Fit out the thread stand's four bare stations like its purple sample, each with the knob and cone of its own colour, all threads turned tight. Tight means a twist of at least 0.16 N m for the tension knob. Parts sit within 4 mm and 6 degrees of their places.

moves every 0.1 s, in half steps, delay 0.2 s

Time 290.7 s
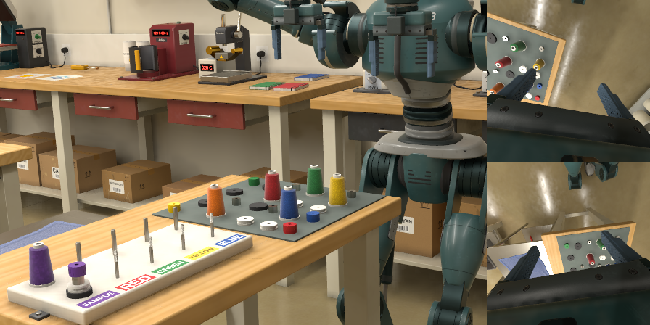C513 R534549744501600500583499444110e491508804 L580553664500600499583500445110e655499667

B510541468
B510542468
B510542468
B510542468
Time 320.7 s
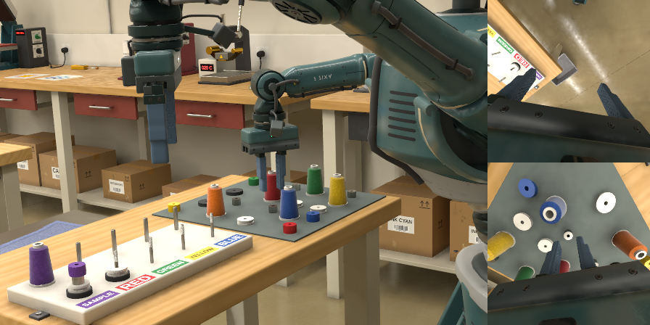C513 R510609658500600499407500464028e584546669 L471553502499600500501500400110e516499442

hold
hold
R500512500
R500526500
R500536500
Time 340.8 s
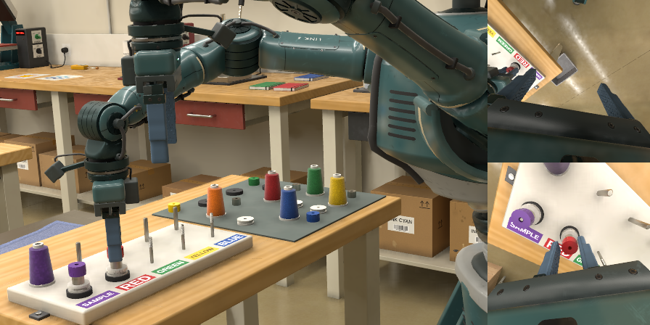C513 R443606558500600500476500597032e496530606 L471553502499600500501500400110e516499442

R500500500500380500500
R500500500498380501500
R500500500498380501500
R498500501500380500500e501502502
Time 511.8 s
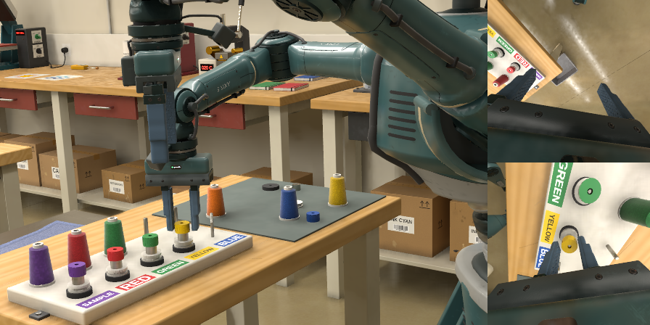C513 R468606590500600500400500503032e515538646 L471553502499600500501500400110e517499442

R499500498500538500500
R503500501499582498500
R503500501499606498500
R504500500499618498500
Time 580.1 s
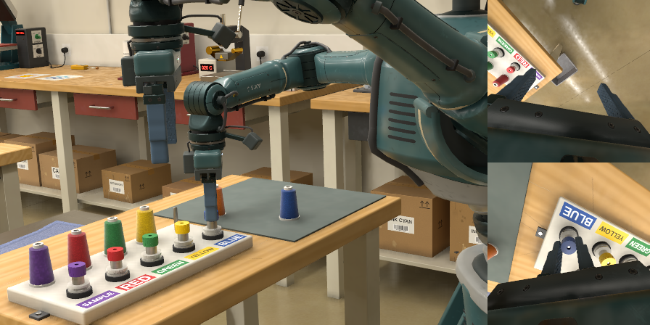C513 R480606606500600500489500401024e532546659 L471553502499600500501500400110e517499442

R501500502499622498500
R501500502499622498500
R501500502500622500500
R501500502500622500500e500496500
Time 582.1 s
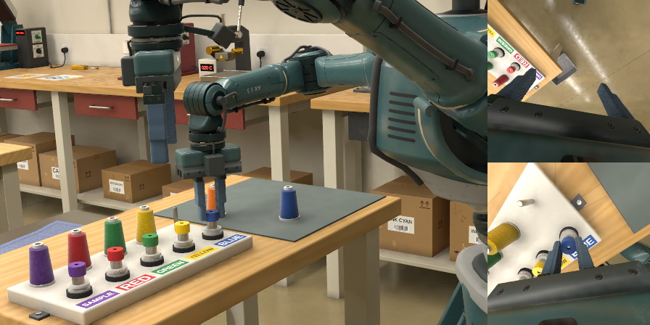C513 R480607606500600500597500524024e532548659 L471553502499600500501500400110e517499442

R499498498500576500500
R499498498500542500500
hold
R499498498498502501500
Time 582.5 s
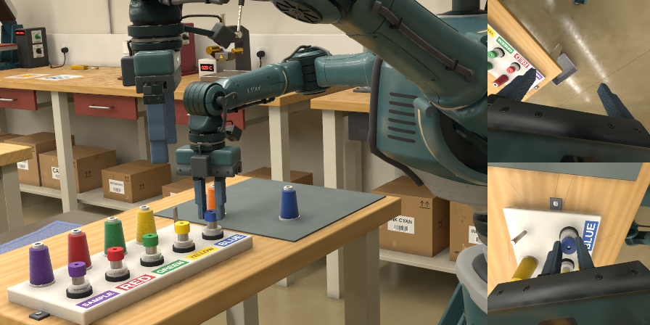C513 R480607606500600500592500461024e532548659 L471553502499600500501500400110e517499442

hold
hold
R499498498500474500510
R499498498500444500508
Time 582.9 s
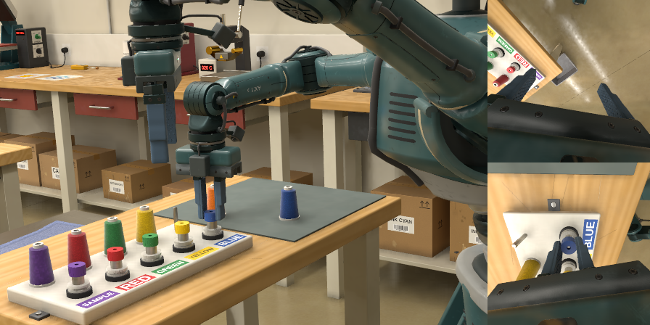C513 R480607606500600500591500459024e532548659 L471553502499600500501500400110e517499442

R502498499500414500500
R503500501500394500500
R501502502500384500500
R501500502500382500500
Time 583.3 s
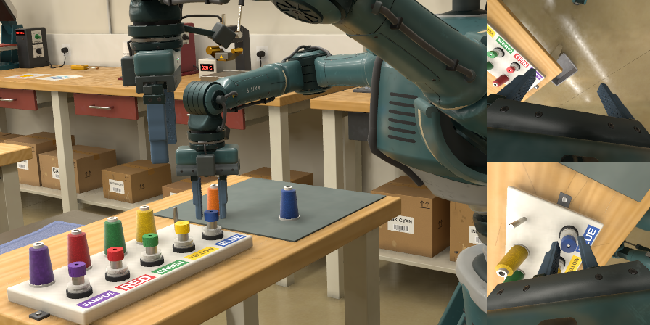C513 R480606606500600500600500502032e532548659 L471553502499600500501500400110e517499442

R500500500500382500500e501494502
R500500500501382502500
R500500500501382502500
R501500502500382500500
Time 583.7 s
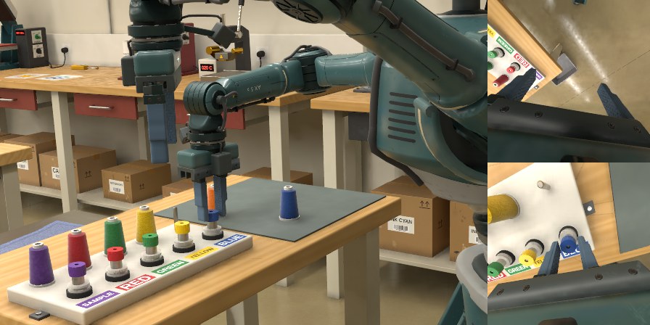C513 R480606606501600500565500576032e532548659 L471553502499600500501500400110e517499442

R501500502500382500500
R500500500500382500500e501494502
R500500500500382500500
R498500501500382500500
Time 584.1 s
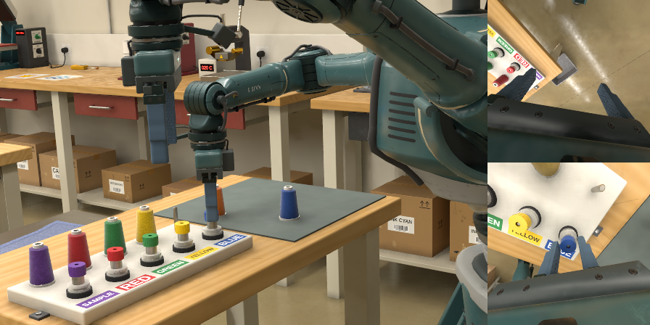C513 R480606606500600500486500599032e532547659 L471553502499600500501500400110e517499442

R500500500500382500500
R500500500500382500500
R500500500500382500500e497492499
R498500501500384500500
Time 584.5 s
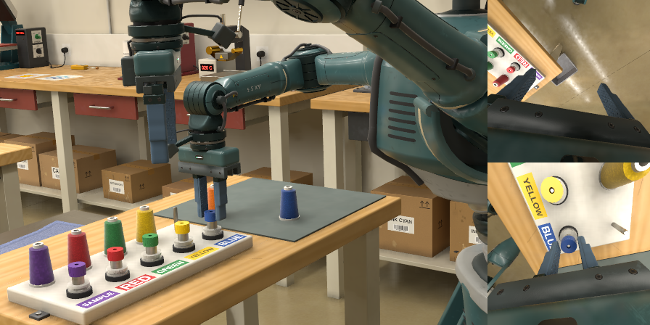C513 R480606606501600500417501555032e532547659 L471553502499600500501500400110e517499442

R498500501500402500500
R500500500500430500468
R500500500500484500500
R500500500500538500500
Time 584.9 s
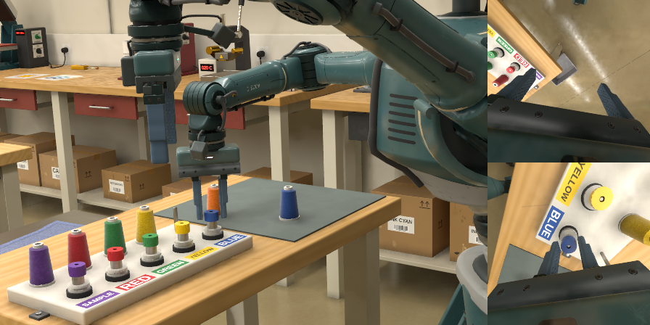C513 R480606606501600500401501484032e532546659 L471553502499600500501500400110e517499442

R503500501500584500500
R502500499500608500500
R502500499500620500500e500498500
R502500499500622500500
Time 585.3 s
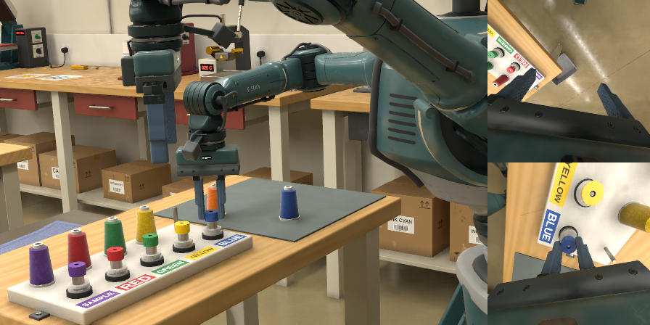C513 R480606606500600500401500516025e532546659 L471553502499600500501500400110e517499442

R502500499500620500500
R502500499500620500500
R500500500500620500500
R500500500500622500500e501496502
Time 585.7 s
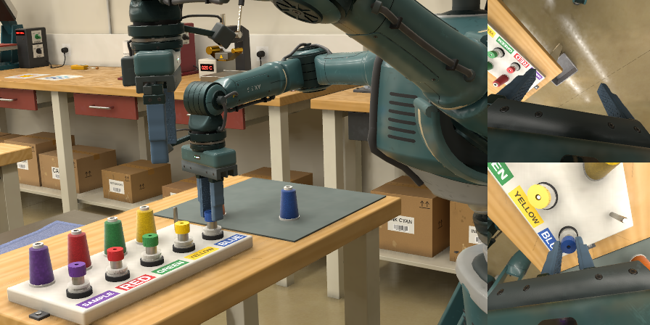C513 R480606606500600500448500586025e532547659 L471553502499600500501500400110e517499442

R500500500498622501500
R500500500500622500500
R500500500500620500500
R500500500498618501500
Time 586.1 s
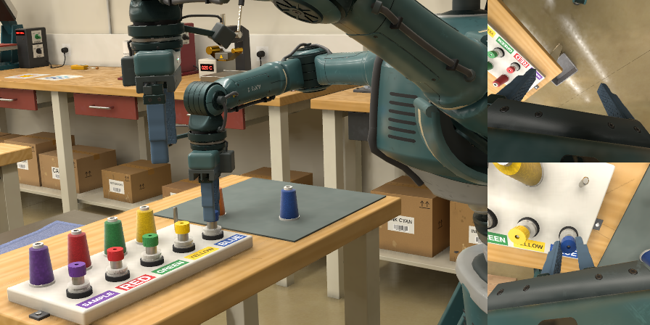C513 R480606606500600500532500595025e532547659 L471553502499600500501500400110e517499442

R500498500497600499500
R500498500499576498500
R498500501500544500500
hold
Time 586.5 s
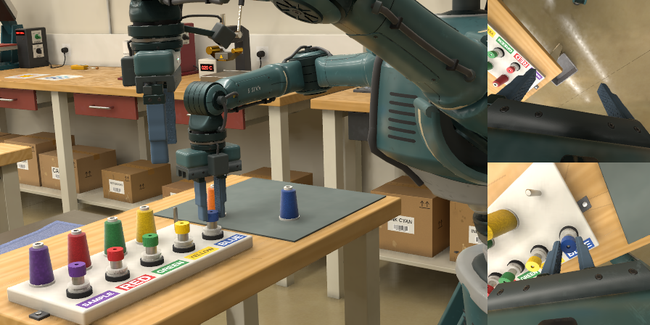C513 R480606606501600500591500542025e532548659 L471553502499600500501500400110e517499442

R500500500
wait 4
R500502500
hold
hold
R500502500500540500500e501494502
R500502500500572500500
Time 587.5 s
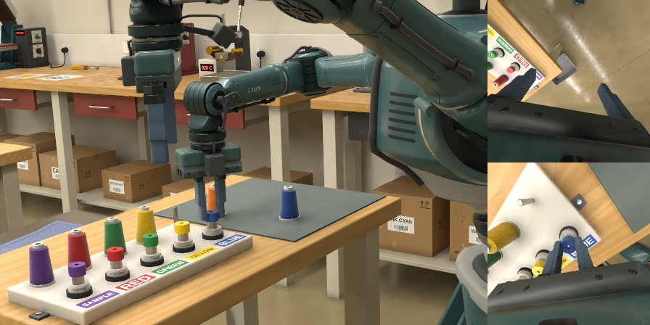C513 R480606606500600500593500536023e532548659 L471553502499600500501500400110e517499442

R500502500500560500500
hold
hold
hold
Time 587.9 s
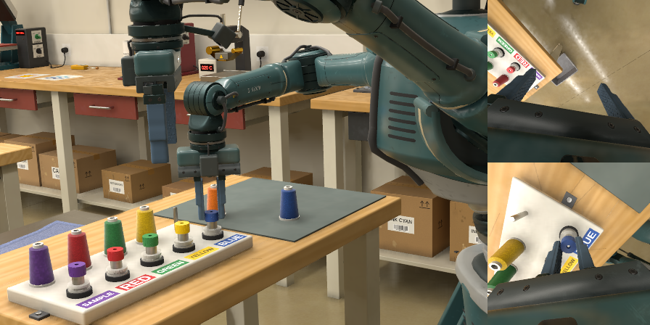C513 R480606606500600500600500504025e532548659 L471553502499600500501500400110e517499442

R500502500500502500510
hold
hold
hold
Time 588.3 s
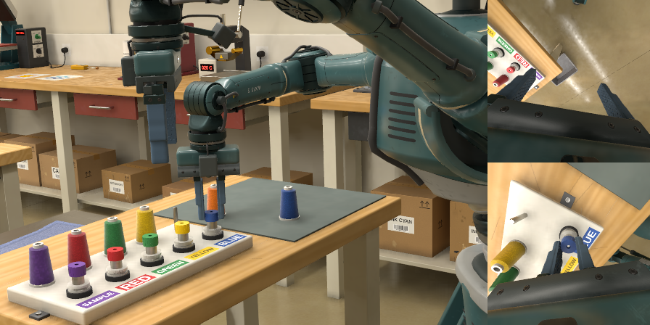C513 R480607606500600500600500502029e532548659 L471553502499600500501500400110e517499442

hold
hold
R501484502
R502468503500496500500
R513458513500482500500
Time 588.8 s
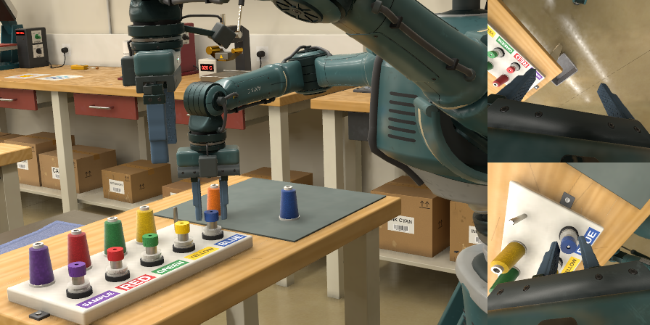C513 R480607606500600500600500501035e532548659 L471553502499600500501500400110e517499442

R525462527500468500503
R545474548500454500500
R558490563500446500500
R568500571500442500500
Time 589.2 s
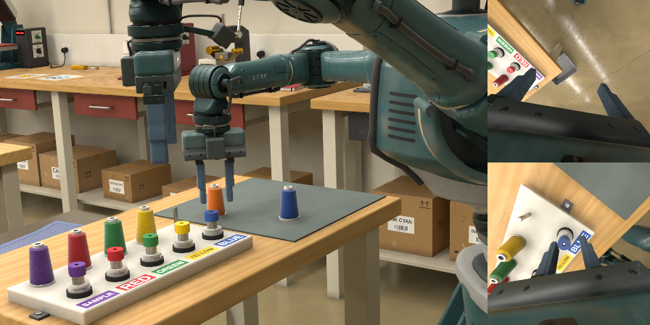C513 R485598611500600500598500522038e539545663 L471553502499600500501500400110e517499442

R569502573500440500505
R570500575502440499500
R570500575502440499500
R570502575502440499500
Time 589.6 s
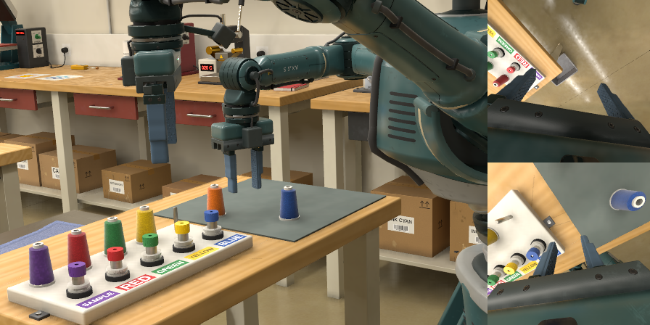C513 R498598624500600500583501556043e555543668 L471553502499600500501500400110e517499442

R569502573499442498500e607486499
R559504565499442498500
R549508555500446500503
R532516534502462499500
